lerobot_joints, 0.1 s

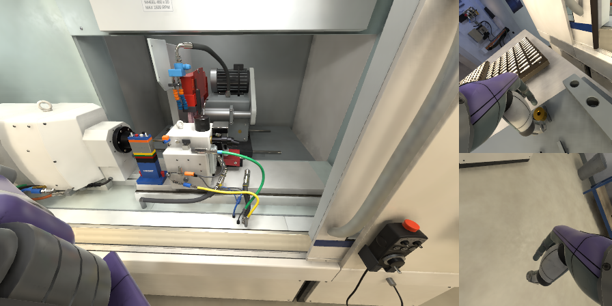R joints -26 11 12 86 -5 -51 33, 60 -372 640, -48 4 -88, 68 -62 -39, 13, tips 14 27 125, 15 67 125, 6 43 74, -10 40 66. L joints 109 94 107 88 -48 -48 -83, -344 615 958, 0 0 -100, 57 -82 0, 22, tips 15 -20 124, 15 -72 125, 6 -43 74, -10 -40 66. Torso joints 538. Base. Head 37 31. Camera 76 54 1456, 68 52 -52, 60 -80 0
{"right_j1.pos": -25.9, "right_j2.pos": 11.0, "right_j3.pos": 12.2, "right_j4.pos": 86.0, "right_j5.pos": -5.3, "right_j6.pos": -51.4, "right_j7.pos": 33.2, "right_grip.pos": 14, "right_thumb_x.pos": 14.4, "right_thumb_y.pos": 27.0, "right_thumb_z.pos": 124.6, "right_index_x.pos": 15.1, "right_index_y.pos": 66.7, "right_index_z.pos": 125.4, "right_middle_x.pos": 6.2, "right_middle_y.pos": 43.5, "right_middle_z.pos": 74.2, "right_ring_x.pos": -9.8, "right_ring_y.pos": 40.2, "right_ring_z.pos": 65.6, "left_j1.pos": 109.2, "left_j2.pos": 94.3, "left_j3.pos": 107.3, "left_j4.pos": 87.6, "left_j5.pos": -47.6, "left_j6.pos": -47.6, "left_j7.pos": -82.8, "left_grip.pos": 23, "left_thumb_x.pos": 15.1, "left_thumb_y.pos": -20.4, "left_thumb_z.pos": 124.4, "left_index_x.pos": 15.5, "left_index_y.pos": -72.3, "left_index_z.pos": 125.1, "left_middle_x.pos": 6.3, "left_middle_y.pos": -43.2, "left_middle_z.pos": 74.4, "left_ring_x.pos": -9.9, "left_ring_y.pos": -40.3, "left_ring_z.pos": 66.1, "t1.pos": 538.1, "forward.pos": 0.0, "left.pos": 0.0, "turn_left.pos": 0.0, "pan.pos": 37.2, "tilt.pos": 31.4}

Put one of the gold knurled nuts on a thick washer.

{"right_j1.pos": -25.9, "right_j2.pos": 11.0, "right_j3.pos": 12.2, "right_j4.pos": 86.0, "right_j5.pos": -5.3, "right_j6.pos": -51.4, "right_j7.pos": 33.2, "right_grip.pos": 13, "right_thumb_x.pos": 14.5, "right_thumb_y.pos": 27.5, "right_thumb_z.pos": 124.1, "right_index_x.pos": 14.9, "right_index_y.pos": 65.8, "right_index_z.pos": 124.9, "right_middle_x.pos": 6.3, "right_middle_y.pos": 43.2, "right_middle_z.pos": 74.0, "right_ring_x.pos": -9.8, "right_ring_y.pos": 40.2, "right_ring_z.pos": 65.7, "left_j1.pos": 110.2, "left_j2.pos": 95.0, "left_j3.pos": 107.9, "left_j4.pos": 86.8, "left_j5.pos": -46.8, "left_j6.pos": -46.4, "left_j7.pos": -84.3, "left_grip.pos": 24, "left_thumb_x.pos": 15.2, "left_thumb_y.pos": -20.2, "left_thumb_z.pos": 124.4, "left_index_x.pos": 15.4, "left_index_y.pos": -72.0, "left_index_z.pos": 125.2, "left_middle_x.pos": 6.2, "left_middle_y.pos": -43.3, "left_middle_z.pos": 74.2, "left_ring_x.pos": -9.9, "left_ring_y.pos": -40.3, "left_ring_z.pos": 66.2, "t1.pos": 538.1, "forward.pos": 0.0, "left.pos": 0.0, "turn_left.pos": 0.0, "pan.pos": 37.2, "tilt.pos": 31.4}
